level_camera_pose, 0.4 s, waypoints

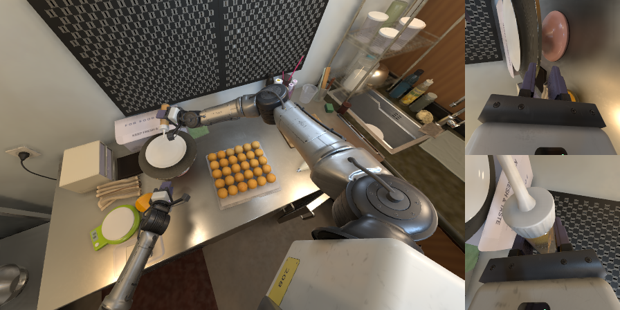R -318 536 502, -94 22 27, -28 -94 -19, 36. L -288 669 214, -11 47 88, 6 88 -46, 24. Base. Head -52 61. Camera 1642, 0 87 49, 100 0 0
R420634376406522527472406481036 L428667303489547588506588454024 B500500500 E500500

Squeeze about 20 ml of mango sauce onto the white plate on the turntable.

R412638373404521521471417452035 E501500
